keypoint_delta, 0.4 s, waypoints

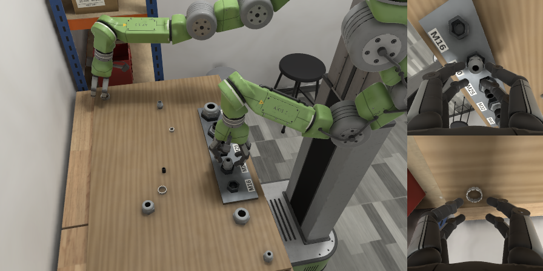R -380 783 980, -29 96 -3, 12 0 -99, 42, tips 18 -28 146, 18 29 146, -18 29 146, -18 -28 146. L 86 767 648, 0 100 0, -96 0 27, 34, tips 19 25 146, 18 -25 146, -18 -20 145, -18 20 145. Base. Camera 832, 1 72 69, 100 -1 0

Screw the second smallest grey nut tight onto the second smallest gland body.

R500500500499500505500500496t500499500i500500500m500500500r500500500 L484499498514501455489501545t500499500i500500500m500496501r500504501 B500500500
